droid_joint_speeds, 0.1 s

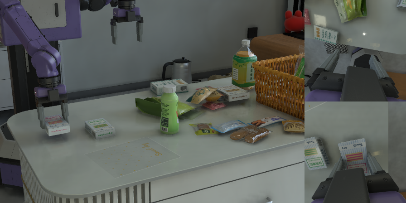R joints 108 -7 13 55 -4 -52 35, 662 -117 50, 18 0 -98, 0 -100 0, 67. L joints 152 54 35 120 -35 -91 73, 425 254 244, 0 0 -100, 0 -100 0, 94. Torso joints 424. Camera 2127 -473 637, -85 41 -33, 44 90 -1

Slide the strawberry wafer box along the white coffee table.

[0.04, 0.00, 0.00, 0.04, 0.01, 0.01, 0.00, 0.30, -0.01, -0.01, 0.00, -0.01, 0.00, 0.00, 0.00, 0.00, 0.000]
